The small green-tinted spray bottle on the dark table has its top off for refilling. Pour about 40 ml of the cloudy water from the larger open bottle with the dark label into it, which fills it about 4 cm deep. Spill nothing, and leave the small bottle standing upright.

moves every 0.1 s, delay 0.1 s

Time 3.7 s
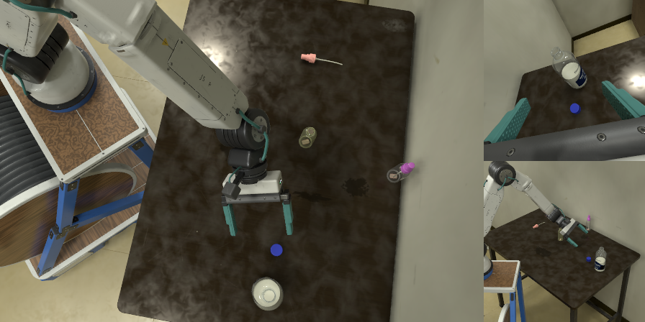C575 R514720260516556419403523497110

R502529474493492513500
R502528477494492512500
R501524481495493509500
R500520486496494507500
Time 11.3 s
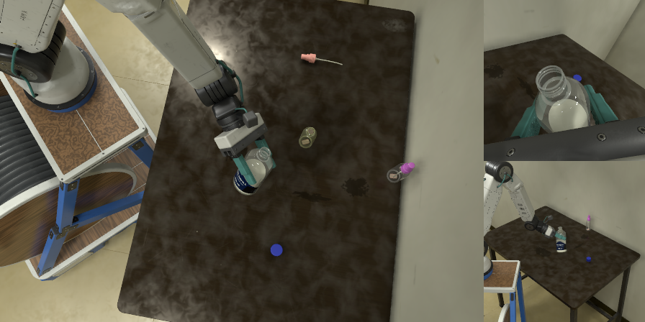C575 R517729300546545423436457436059

R510503522495497505500
R509503515496499504500
R506501508
R502500502499500501500
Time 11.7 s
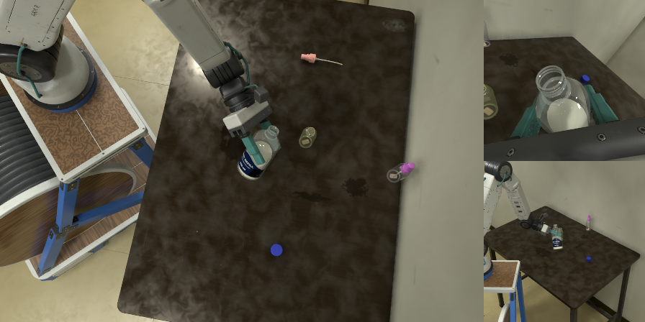C575 R521731309546543422442448437059

hold
hold
R505501499497500503500
R511504498493500506500
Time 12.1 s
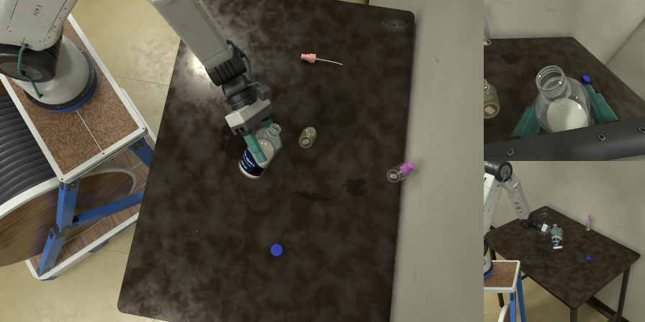C575 R521731309546543422442447438059

R514507498491500508500
R515507498491500508500
R516506498490500509500
R517506498489499510500
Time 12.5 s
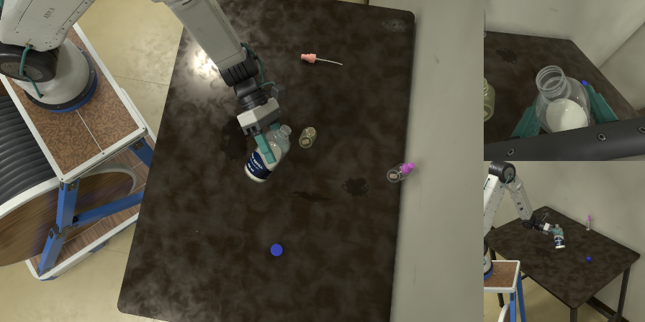C575 R527733308541538417449434445059

R516507498488499511500
R514506499488500511500
R512505500488500510500
R510504500488500510500
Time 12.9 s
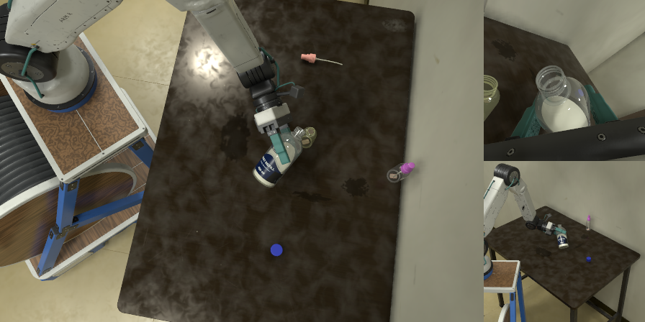C575 R534736307536529411461418458059

R507504501489500510500
R505502501491500509500
R504501501492500507500
R502501500493500506500
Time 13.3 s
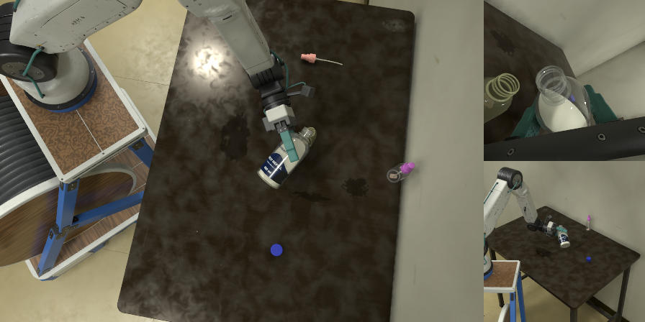C575 R537738308532519407474408472059

R501500500494500505500
R500499500495500504500
R500499500497500503500
R500499500
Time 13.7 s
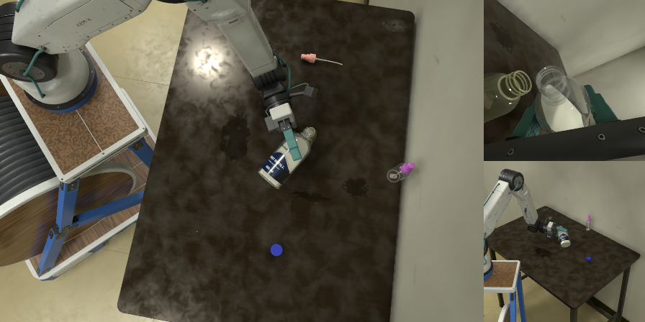C575 R538739308531513406482404480059

hold
hold
hold
hold
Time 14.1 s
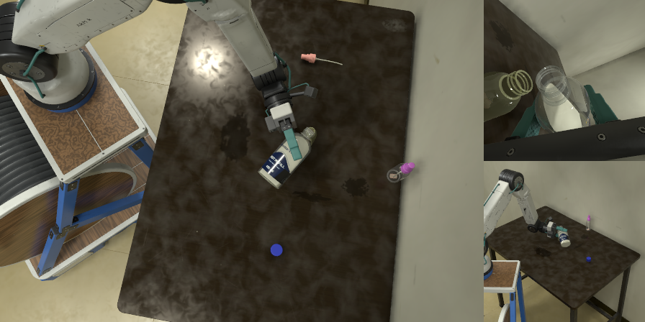C575 R538738308531513406483403481059

hold
hold
hold
hold
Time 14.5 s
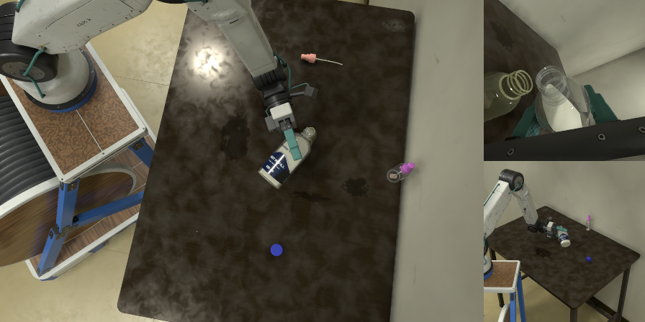C575 R538738308531513406483403481059

R500498500497500503500
R499496500494500505500
R499496500493500506500
R500496500493500506500
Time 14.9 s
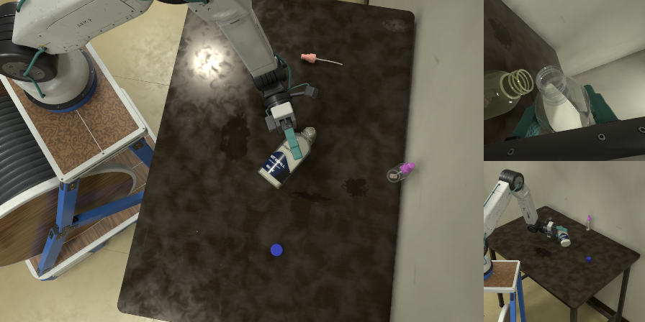C575 R538737308530509405487402487059

R500495500494500505500
R500495500495500505500
hold
hold
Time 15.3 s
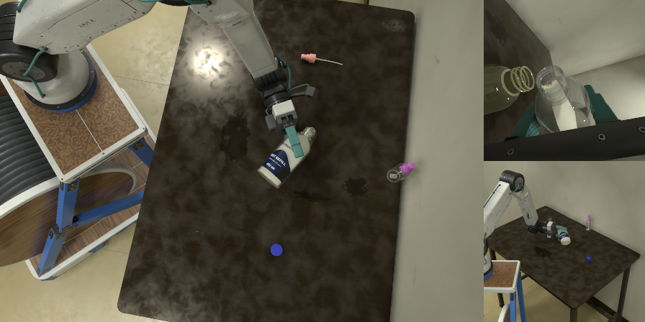C575 R538736308530504405495400494059

R500499500499500500500
hold
R500499500
hold
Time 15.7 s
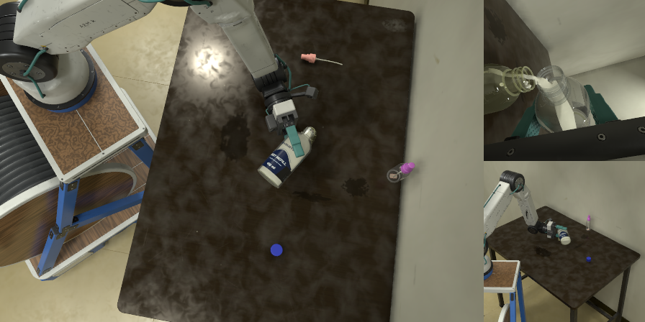C575 R538736308530503405495400495059

hold
hold
R500499500499500501500
hold
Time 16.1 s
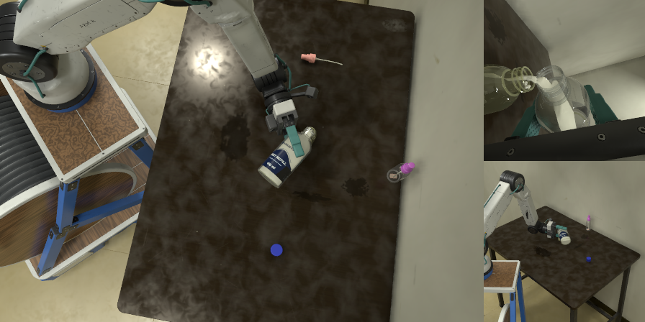C575 R538736308530503405495400495059

hold
hold
hold
hold
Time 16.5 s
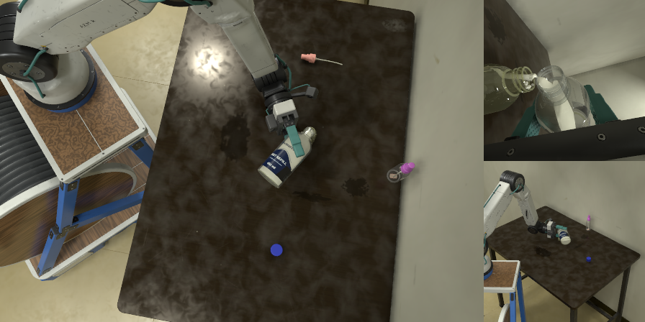C575 R538736308530503405496400496059

hold
hold
hold
hold
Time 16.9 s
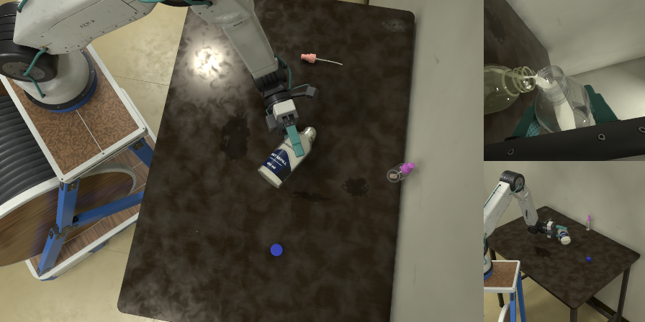C575 R538736308530503405496400496059

R500499500
R500498500499500501500
hold
hold
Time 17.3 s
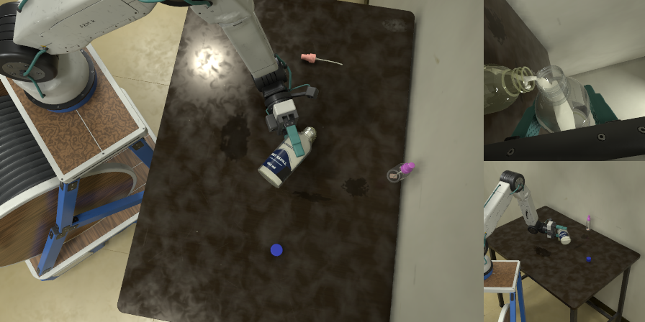C575 R538735308530502405497400496059

hold
hold
hold
hold
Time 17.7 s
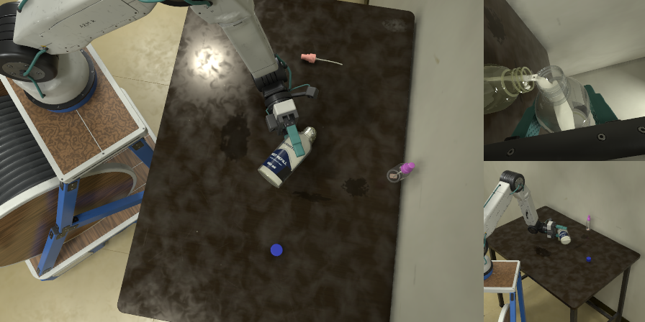C575 R538735308530502405497400497059

hold
hold
R500499500499500501500
hold
